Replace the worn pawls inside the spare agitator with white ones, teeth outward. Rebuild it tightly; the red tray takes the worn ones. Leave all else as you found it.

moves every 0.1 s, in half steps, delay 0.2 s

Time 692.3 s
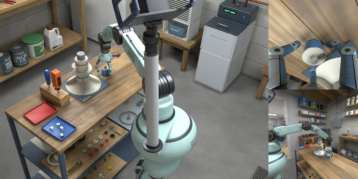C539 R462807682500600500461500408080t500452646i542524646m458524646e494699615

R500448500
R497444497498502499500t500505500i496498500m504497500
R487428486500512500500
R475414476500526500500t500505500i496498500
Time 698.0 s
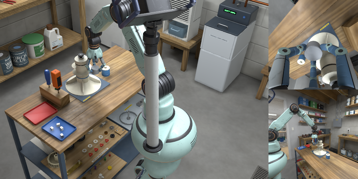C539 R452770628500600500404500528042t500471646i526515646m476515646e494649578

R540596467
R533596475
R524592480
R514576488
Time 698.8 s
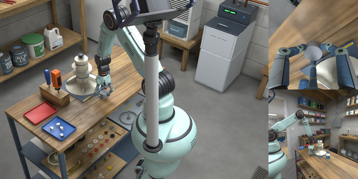C539 R464808619500600500404500528042t500471646i526515646m476515646e486664589

Rt500499500i501501500m499501500
Rt500497500i503502500m497502500
R500502500t500495500i504502500m496502500
R500502500t500488500i510506500m489506500
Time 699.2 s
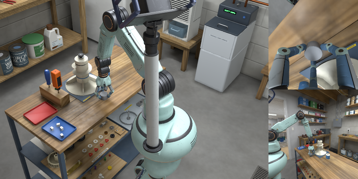C539 R464809619500600500404500528045t500469646i527516646m474516646e485666590

Rt500491500i508504500
Rm493503500
hold
hold
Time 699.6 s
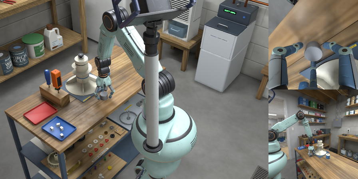C539 R464810619500600500404500528065t500459646i535520646m465521646e485667591

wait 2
R500484500
R500464500
R500448500
R496436505500506500500t500505500i496498500m504498500
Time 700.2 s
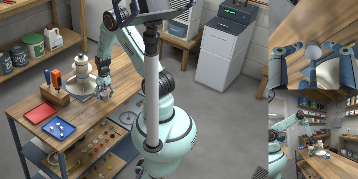C539 R464807619500600500404500528067t500458646i536521646m464521646e485665590

R486420512500530500500
R477410518498556499500m504498500
R473418521498582499500t500504500i496498500m504498500
R475428522500602500500t500504500m504498500
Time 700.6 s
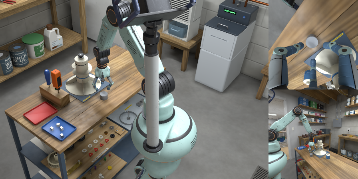C539 R462791620499600500409499542060t500462646i533519646m467519646e490656584

R476434520500608500500i496498500
R476432520498608499500t500502500m503498500
R473426521498606499500t500506499i492495498m508495498
R470424524500604500500t500502500i498499500m502498500
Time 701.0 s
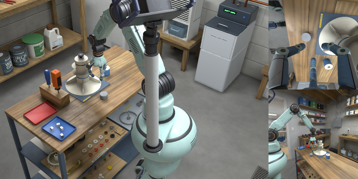C539 R456775625500600500464500593052t500467646i530517646m470517646e494649578

R469426526500608500500t500499501i501500501m499501501
R468432528500610500500
R466440529500610500500i502501501
R467450527500610500500t500499500
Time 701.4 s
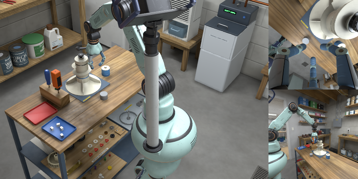C539 R450758631500600500543500590047t500468647i527516646m473515646e496646575

R467462527500610500500
R467472527500608500500
R467482527500608500500
R465492531500606500500
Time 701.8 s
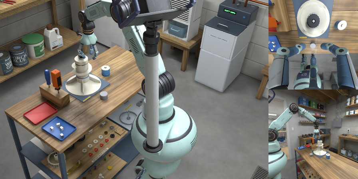C539 R442748637500600500596500527049t500467647i528516647m472517647e495648576

R455502539500594500500
R445510546502578501500
R455520537502548501500
R473524523501520503500
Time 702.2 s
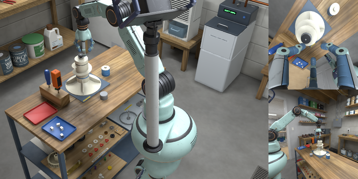C539 R433747644501600500589499454049t500467647i528516647m472517647e489655582

R487514510
R497504503500500500500
R500500500500500500500
hold
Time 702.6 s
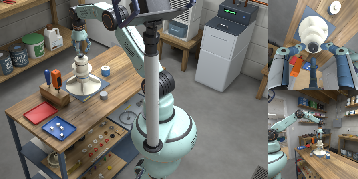C539 R428750649500600500581500441049t500467647i528516647m472517647e484663587

hold
hold
hold
R501510498
R502520496t500501500i499499500m501499500
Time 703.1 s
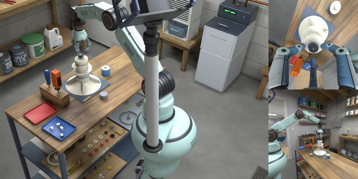C539 R428750649500600500581500441049t500467647i528516647m472517647e484663587

R502524496t500506498i493496498m507496498
R501520498t500501500i499500500m501499500
R500512500t500507498i492496497m508495497
Rt500499501i502501501m498501501
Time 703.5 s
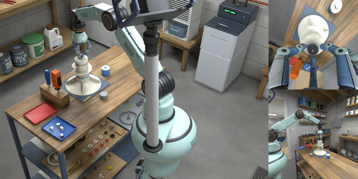C539 R428754648500600500581500441042t500470646i525514646m475515646e484664587

hold
Rt500503501i499499501m502499501
hold
Rt500505500i496498500
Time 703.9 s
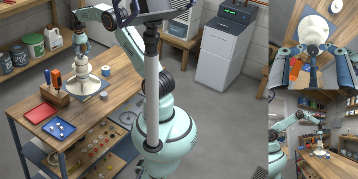C539 R428755648500600500581500441042t500470647i525514646m475515647e484664587

Rt500505500i496498500m504498500
Rt500505500i496498500m504498500
Rt500502500i496498500
Rt500506497i494496497m506496497
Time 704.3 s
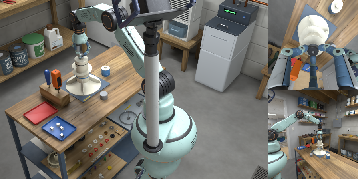C539 R428755648500600500581500441031t500476647i521512646m480512646e484664587

Rt500514493i484491491m516491491
Rt500521489i477486485m524486485
Ri477486485m524486485
Rt500520490
Ri477486486m522485486
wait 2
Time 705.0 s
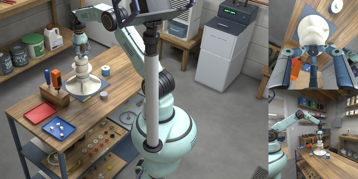C539 R428756648500600500581500441025t500479646i518511645m483511645e484664587

hold
hold
R502496501
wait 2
R500496500500454500500
R500496500500408500500
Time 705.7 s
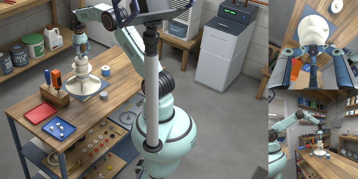C539 R428756648500600500581500441025t500479646i518511645m483511645e484664587

R500496500500394500500
R501496498500392500500i479484486m524487485
R501496498502390501500
R501496498502390501500
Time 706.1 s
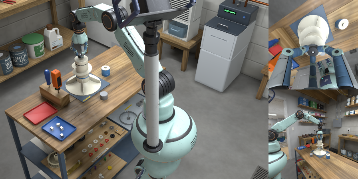C539 R428756649500600500600500502025t500479646i517511645m482509646e484664587

R501496498500390500500
R501496498500390500500
R501496498500392500500
R501496498500392500500
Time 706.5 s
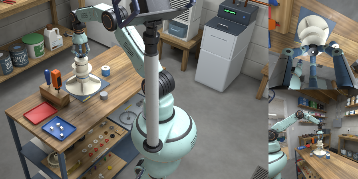C539 R428755649500600500565500576025t500479646i517511645m482509646e484664587

R501496498500392500500
R501496498500390500500
R501496498500390500500
R501496498500390500500i479484486m524488485
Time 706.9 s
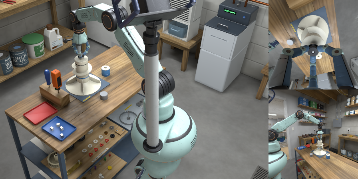C539 R428755649500600500488500599025t500479646i517511645m482509646e484664587

R502496496500392500500
R503496497500392500500
R503496499500390500500
R501496498500390500500
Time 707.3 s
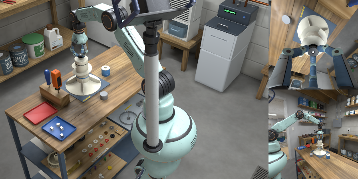C539 R428755648500600500418500557025t500479646i518511645m482510646e484664587

R501496498500392500500
R503496499502390501500
R503496499502392501500
R503496499500390500500
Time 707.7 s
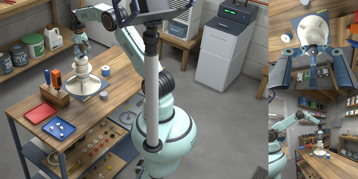C539 R428755648500600500402500478025t500479646i518511645m482510646e484664588

R503496499501392498500
R503496499500392500500
R503496499500392500500
R503496499500390500500t500515493i484487490m519490489
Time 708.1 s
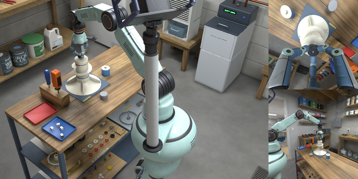C539 R428755648500600500451500413025t500479646i518510645m482510646e484664587

R501496498502390501500t500505498i494495497m507496497
R502498501502398501500t500499500i501501500m499501500
R502498501500438500500t500497500i503502500m497502500
R500498500500478500500t500496500i504502500m496503500
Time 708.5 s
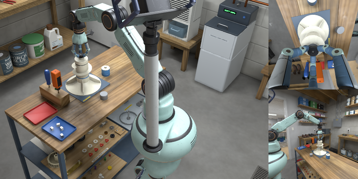C539 R428755648500600500531500405027t500478646i518511646m481510646e484664587

Rt500495500i506503500m495504500
hold
hold
Ri501500501
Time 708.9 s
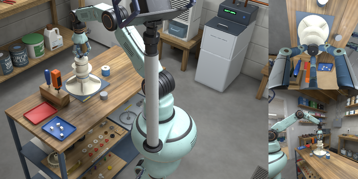C539 R428755648500600500549500413038t500473646i523514646m476513646e484664587

R500502500i501500501
hold
hold
hold
R500500500500546500500
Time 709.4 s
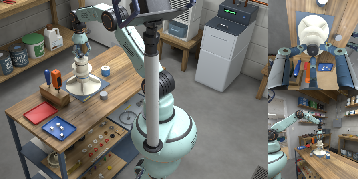C539 R428755648500600500548500413042t500471646i525515647m475514646e484664587

R500500500500594500500
R500500500498608499500
R498500499498608499500
R500500500500610500500
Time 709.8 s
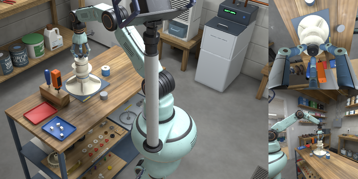C539 R428755648500600500505500400042t500471646i525515647m475514646e484664587

R500500500500610500500
R500500500500608500500
R500500500500608500500
R500500500500608500500
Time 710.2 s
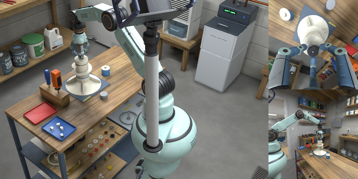C539 R428755648500600500429500430042t500471646i525515647m475514646e484664587

R500500500500608500500
R500500500500608500500
R500500500499608502500
R500500500499610502500
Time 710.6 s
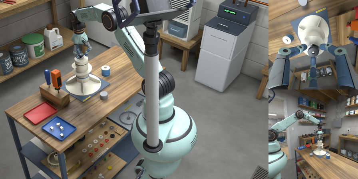C539 R428755648500600500400500505042t500471646i525515647m475514646e484664587

R500500500498610499500
R500500500498608499500
R500500500500608500500
R500500500500608500500
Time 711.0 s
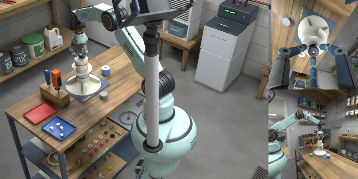C539 R428755648500600500437500577042t500471646i525515647m475514646e484664587

R500500500500608500500
R500500500500610500500
R500500500500610500500
R500500500500608500500
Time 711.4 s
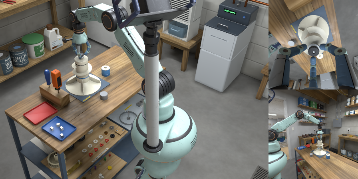C539 R428755648500600500515500599042t500471646i525515647m475514646e484664587

R500500500500608500500t500504500i496497500m504498500
R500500500500610500500m508495500
R500500500500602500500t500504500i495497500m504498500
R500500500500562500500t500504500i495498500m504498500
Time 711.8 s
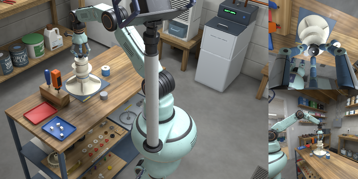C539 R428755648500600500583500556038t500473646i524513647m476514646e484664587

R500500500500522500500t500504500i496498500m503499500
Rt500501499i497499498m502499499
Rt500504498i493496496m506496497
R500500500500492500500t500507496i488494494m510494495
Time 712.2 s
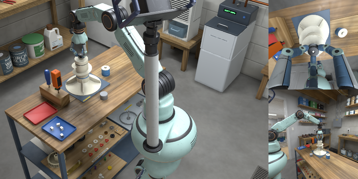C539 R428755648500600500598500519029t500477647i520511647m481511646e484664587

R500498500502452501500t500508497
R500498500502412501500
R500498500500396500500i490493495m511495495
R500498500500390500500t500509496i488491494m512494494
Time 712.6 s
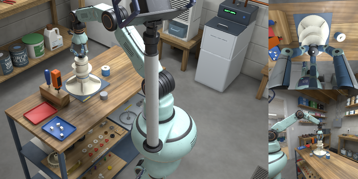C539 R428755648500600500590500543027t500478645i519511646m482510646e484664587

R500498500500390500500t500510496i486490493m514494493
R501498498500390500500m515493493
R501498498500390500500
R500498500500390500500i485490492
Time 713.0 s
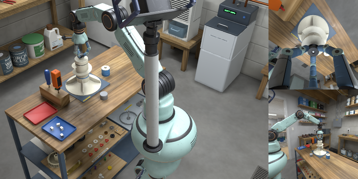C539 R428755648500600500529500596026t500479645i519511646m482510645e484664587

R498498499500392500500
R499498497500390500500
R501498498500392500500
R501498498500390500500
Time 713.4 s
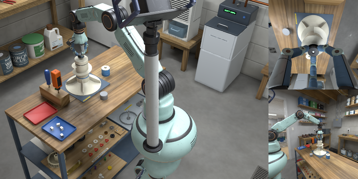C539 R428755648500600500448500586026t500479645i519511646m482510646e484664587

R501498498500390500500
R501498498500390500500
R501498498500390500500
R501498498500390500500
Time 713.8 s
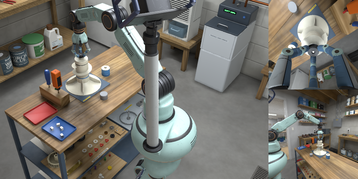C539 R428755649500600500402500519026t500479645i519511646m482510646e484664587

R501498498500390500500
R501498498500392500500
R501498498502392501500
R501498498502392501500
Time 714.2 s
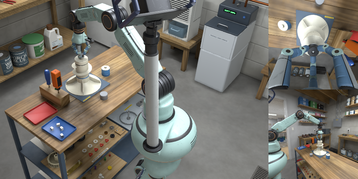C539 R428755648500600500420500440026t500479646i518511646m482510646e484664588

R501498498501390498500
R503498499501390498500t500508497i490493495m512495495
R503498499500390500500t500503499i496498499m504498499
R503498499500400500500t500499500i501501500m499501500
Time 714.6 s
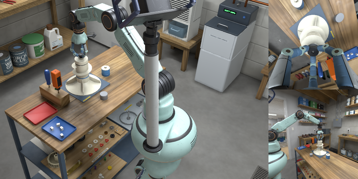C539 R428755648500600500491500400026t500478646i518510646m482510646e484664587

R500498500500438500500t500497500i503502500m497502500
R500500500500478500500t500496500i504502500m497503500
hold
Ri503501500m497502500
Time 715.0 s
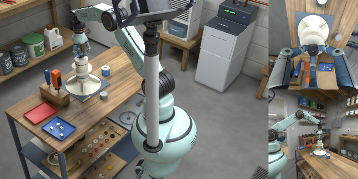C539 R428755648500600500548500412031t500476646i520512646m479511646e484664587

R500500500500508500500t500498500i503501500m497502500
R500500500500548500500i502501500
R500500500500588500500
R500500500500606500500t500499500i501501500
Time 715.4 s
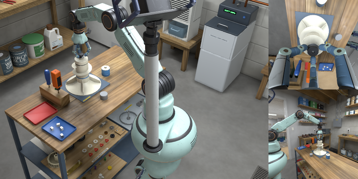C539 R428755648500600500542500409039t500472646i524513646m476513646e484664587

R500500500500608500500
R500500500500608500500
R500500500500610500500
R500500500500610500500
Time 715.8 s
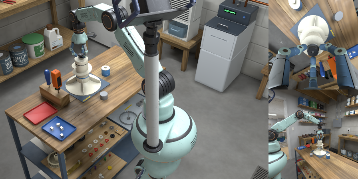C539 R428755648500600500464500407041t500471646i525514646m475514646e484664587

R500500500500610500500
R500500500499608502500
R500500500499608502500
R500500500498608499500
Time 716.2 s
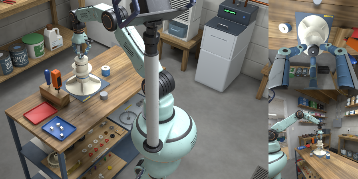C539 R428755648500600500407500464041t500471646i525515646m475514646e484664587

R500500500498610499500
R500500500500608500500
R500500500500610500500
R500500500500610500500
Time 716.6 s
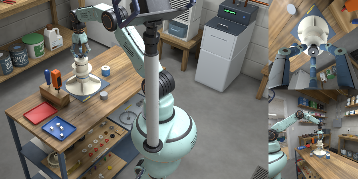C539 R428755648500600500411500545041t500471646i525515646m475514646e484664587

R500500500500608500500
R500500500500608500500
R500500500500608500500
R500500500500610500500
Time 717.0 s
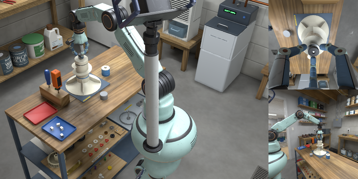C539 R428755648500600500473500596041t500471646i525515646m475514646e484664587

R500500500500610500500
R500500500500608500500
R500500500500608500500t500504500i496498500m504498500
R500500500500608500500
